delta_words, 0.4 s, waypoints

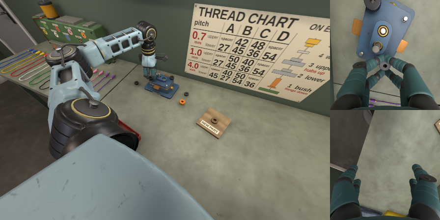R 407 245 -36, -1 100 -1, -4 1 100, 112, tips 19 -66 131, 19 66 131, -19 66 131, -19 -66 131. L -77 427 558, 0 100 0, -13 0 -99, 0, tips 19 3 130, 19 -5 131, -19 -6 131, -19 6 131. Base. Head 47 52. Camera 515, 0 79 61, 100 0 0

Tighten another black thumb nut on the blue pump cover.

R right 0 cw 1i500500500m500500500r500500500 L left 1 down 1 cw 29 open 13t500513502i500491501m500493500r500507500 B500500500
